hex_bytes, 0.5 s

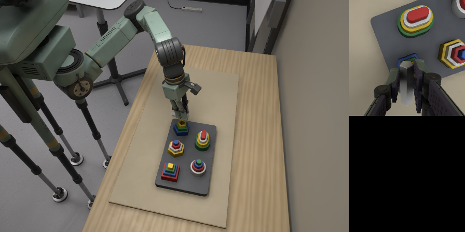R 34 690 557, 20 97 -12, -54 0 -84, 18. Base. Camera 820, 0 79 62, 100 0 0

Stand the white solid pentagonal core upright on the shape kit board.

81A5548039B2CBD44DE9F800800800
